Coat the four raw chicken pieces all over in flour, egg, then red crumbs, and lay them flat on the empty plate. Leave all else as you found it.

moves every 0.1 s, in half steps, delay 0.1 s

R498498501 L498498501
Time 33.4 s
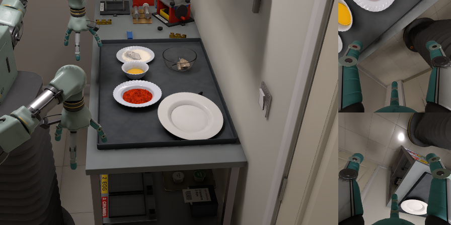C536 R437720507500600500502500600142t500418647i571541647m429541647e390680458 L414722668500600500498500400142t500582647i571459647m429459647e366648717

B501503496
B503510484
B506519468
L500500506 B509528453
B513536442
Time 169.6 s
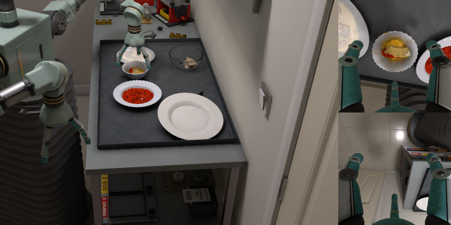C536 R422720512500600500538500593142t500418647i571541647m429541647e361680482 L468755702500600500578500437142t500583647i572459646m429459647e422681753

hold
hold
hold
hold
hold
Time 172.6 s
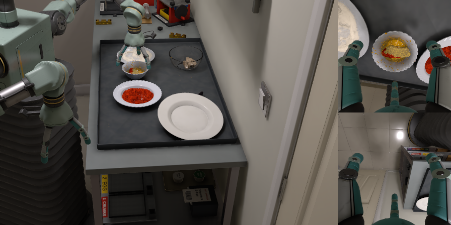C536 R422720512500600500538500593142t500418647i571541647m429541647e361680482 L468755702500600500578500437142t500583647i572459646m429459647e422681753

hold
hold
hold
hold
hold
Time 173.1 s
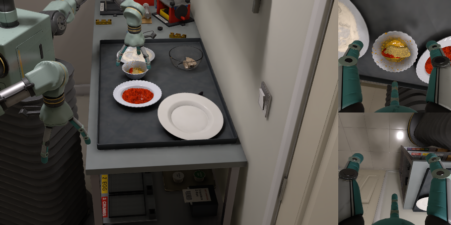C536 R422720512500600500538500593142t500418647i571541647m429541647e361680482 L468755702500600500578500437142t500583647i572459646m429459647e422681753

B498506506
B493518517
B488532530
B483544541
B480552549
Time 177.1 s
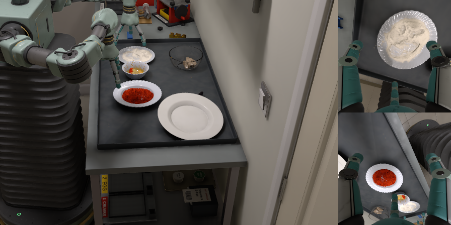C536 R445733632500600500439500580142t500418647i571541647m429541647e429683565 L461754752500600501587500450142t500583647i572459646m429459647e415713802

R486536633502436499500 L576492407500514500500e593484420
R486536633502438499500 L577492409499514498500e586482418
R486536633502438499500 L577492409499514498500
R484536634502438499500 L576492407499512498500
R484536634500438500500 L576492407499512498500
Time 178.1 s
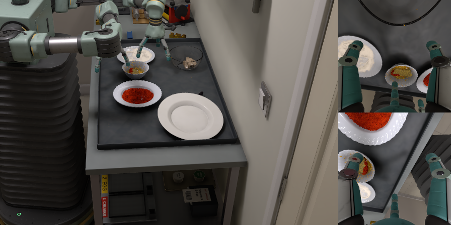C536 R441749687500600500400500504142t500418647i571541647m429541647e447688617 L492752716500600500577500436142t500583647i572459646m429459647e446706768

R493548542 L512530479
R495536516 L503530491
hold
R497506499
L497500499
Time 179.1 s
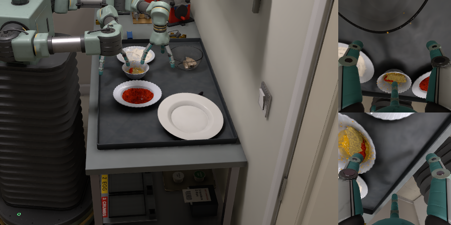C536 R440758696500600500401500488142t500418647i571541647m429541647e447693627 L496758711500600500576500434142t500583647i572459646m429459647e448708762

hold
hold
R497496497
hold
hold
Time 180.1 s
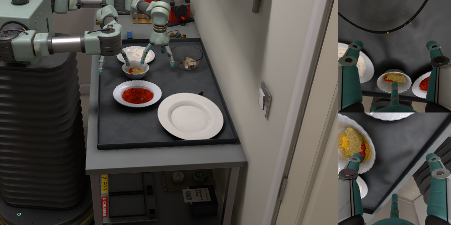C536 R440757696500600500401500489142t500418647i571541647m429541647e447693627 L496758711500600500576500434142t500583647i572459646m429459647e448708762

hold
hold
hold
hold
hold
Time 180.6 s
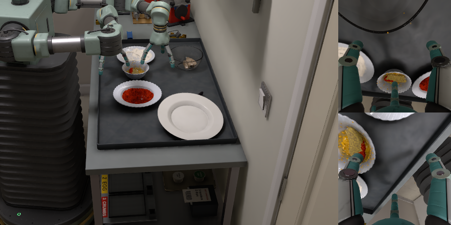C536 R440757696500600500401500489142t500418647i571541647m429541647e447693627 L496758711500600500576500434142t500583647i572459646m429459647e448708762

hold
hold
hold
hold
hold
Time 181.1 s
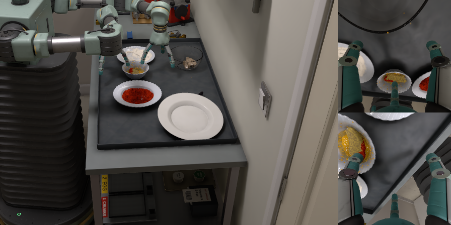C536 R440757696500600500401500489142t500418647i571541647m429541647e447693627 L496758711500600500576500434142t500583647i572459646m429459647e448708762

hold
hold
hold
hold
hold
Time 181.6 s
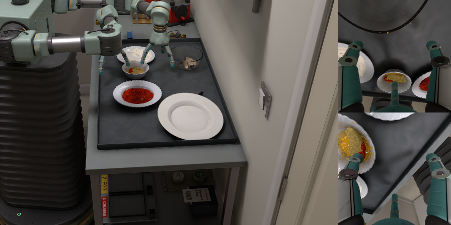C536 R440757696500600500401500489142t500418647i571541647m429541647e447693627 L496758711500600500576500434142t500583647i572459646m429459647e448708762

hold
hold
hold
hold
R496504501 L496502501
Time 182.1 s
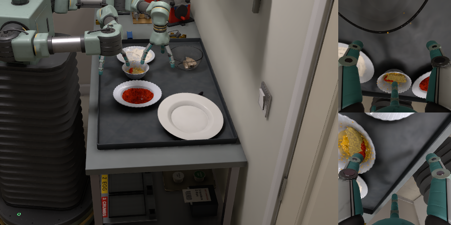C536 R440757696500600500401500489142t500418647i571541647m429541647e447693627 L496758711500600500576500434142t500583647i572459646m429459647e448708762

R496510506 L495508504
R496520506 L495518504
R497528503 L496526501
R497534499 L496532499
R497536499500498500500 L497536497e499516496
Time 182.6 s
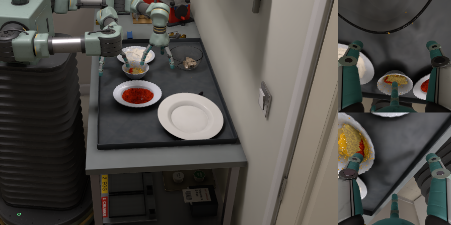C536 R439760697500600500401500489142t500418647i571541647m429541647e447695628 L496760712500600500576500434142t500583647i572459646m429459647e448710763

R497534499 L495534497e499516496
R499532498 L495532497
R502526499 L493526498
R504524501 L492522496
R507518502 L491518497
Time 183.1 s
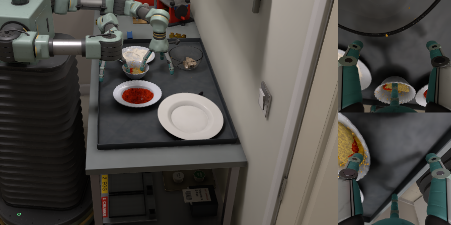C536 R440767697500600500401500488142t500418647i571541647m429541647e447700628 L495767712500600500576500434142t500583647i572459646m429459647e447713763

R507516502 L490514495
R509510501 L490510495
R507508502 L492506496
R506504500 L492504496
R504502501 L491502497m500499500
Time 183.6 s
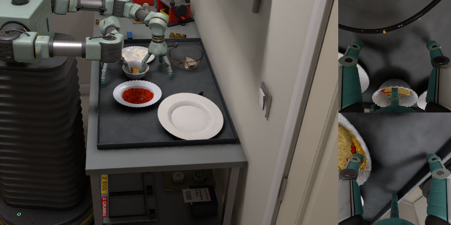C536 R442771698499600500401499488142t500419647i571541647m429541647e447702629 L494771711500600500576500434142t500583647i572459646m429460647e447716763

R504500501 L490500495
L490498495
R503498501t500498499 L490498495
R502498499 L491498497m497498498
Rt500497499
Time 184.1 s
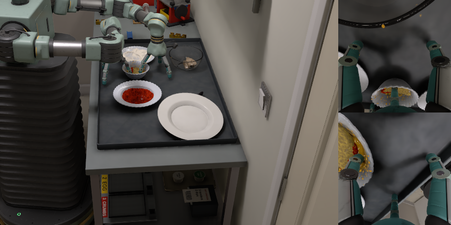C536 R443771698500600500401500488142t500420647i571541647m429541647e447702629 L493771711500600500576500435142t500583647i572459646m431460648e446716763

Rt500496499 Lm495497498
L495498497
Rt500496498 Lm494496497
Rt500495498
Lm494496497
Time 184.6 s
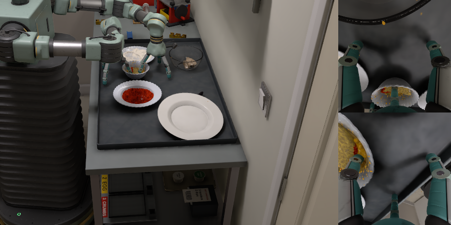C536 R443771698500600500401500488142t500420647i571541647m429541647e447702629 L492771711500600500576500435142t500582647i572459646m431460648e446716764

Rt500495498 Lm493496497
Rt500495498
Lm493496497
hold
Rt500495498
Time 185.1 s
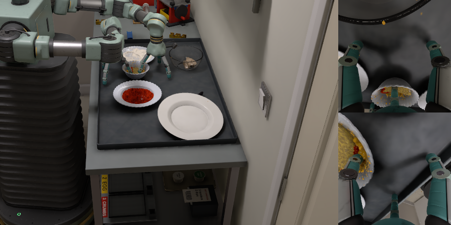C536 R443771698500600500401500488142t500419647i571541647m429541647e447702629 L492771711500600500576500435142t500582647i572459646m430459647e446716764

hold
Rt500494498
Lm494497496
hold
hold
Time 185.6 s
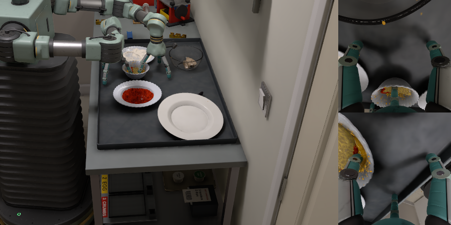C536 R443771698500600500401500488142t500418647i571541647m429541647e447702629 L492771711500600500576500435142t500582647i572459646m430459647e446716764

Lm493496497
hold
hold
hold
hold
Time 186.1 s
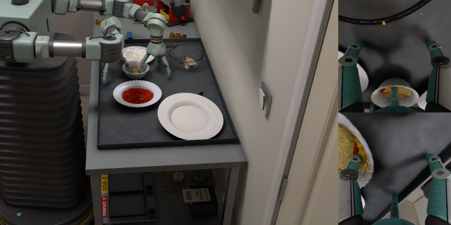C536 R443771698500600500401500488142t500418647i571541647m429541647e447702629 L493771711500600500576500435142t500583647i572459646m429459647e446716764

Rt500496497
hold
hold
Rt500495498
hold
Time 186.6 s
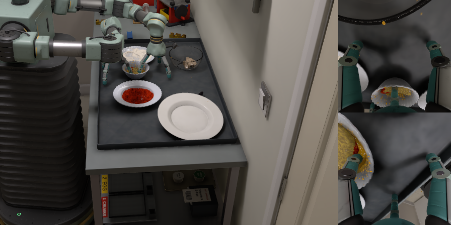C536 R443771698500600500401500488142t500418646i571541647m429541647e447702629 L493771711500600500576500435142t500583647i572459646m429459647e446716764

hold
hold
Rt500495499
hold
R502496499 L494496496
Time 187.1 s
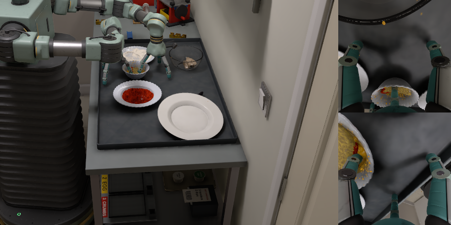C536 R443771698500600500401500488142t500418646i571541647m429541647e447702629 L493771711500600500576500435142t500583647i572459646m429459647e446716764

R502492499 L494492496m494497497
R502484499 L492484496
R502476499 L494476496
R502468499 L495470497
R500464500 L495464497
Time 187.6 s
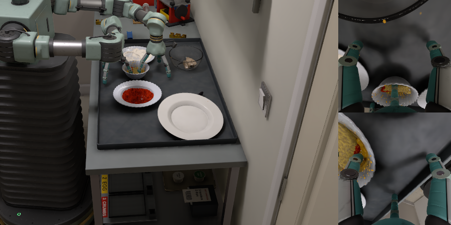C536 R443770698499600500401499488142t500419647i571541647m429541647e447701629 L492770711500600500576500435142t500583647i572459646m429459647e446715764

R499464498 L495464497
R499464498 L494462496
R499462498t500494497 L494464496
R499462498 L496462495
R499466498 L495468497m494496496
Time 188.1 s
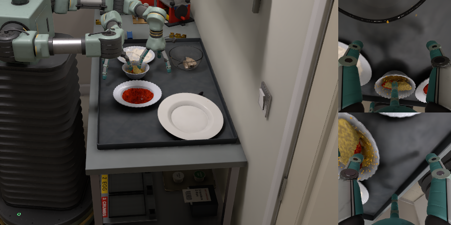C536 R443764698499600500401499488142t500418647i571541647m429541647e447697629 L492764711500600500576500435142t500583647i572459646m429459647e447711764

R499474498 L497472497
R499480498 L495480497
hold
R499492498 Lm493495497
hold
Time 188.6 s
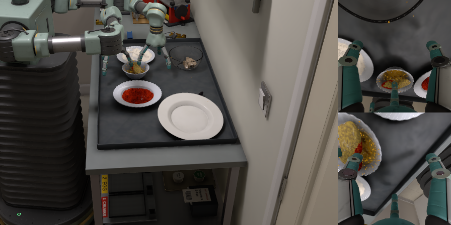C536 R443759698499600500401499488142t500417646i571541647m429541647e447694629 L492759711500600500576500435142t500583647i572459646m430459646e447708764

Lm493496497
Rt500496498
Lm495498498
hold
Rt500497499 Lm496498498
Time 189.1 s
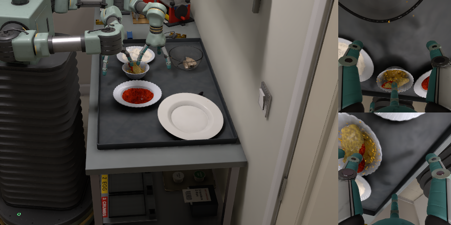C536 R443759698499600500401499488142t500417646i571541647m429541647e447694629 L492759711500600500576500434142t500583647i572459646m427457646e447708764

Lm497499498
hold
Rt500497499 Lm496499498
Lm496499499
hold
